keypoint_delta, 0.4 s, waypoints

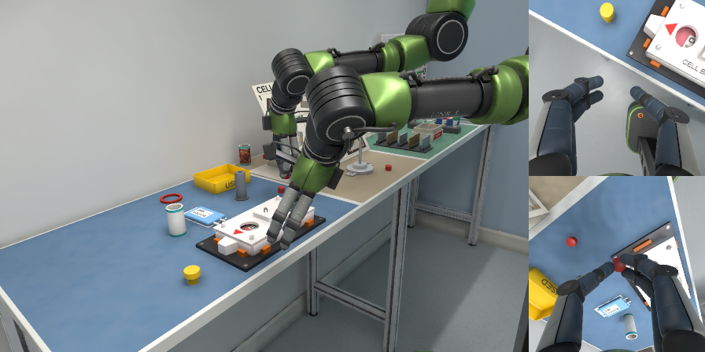R 34 304 871, 3 100 -6, 37 -7 -93, 7, tips 0 -11 144, 12 13 146, -12 13 146. L 19 301 560, -41 91 2, 31 12 94, 37, tips 0 28 146, 12 -27 146, -12 -27 146. Base. Camera 1248, -2 34 94, 100 5 0

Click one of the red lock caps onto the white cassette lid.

R476521460505499491500499504t500510496i500490495m500490496 L500500499501501505498500497t500500500i500501500m500501500 B500500500
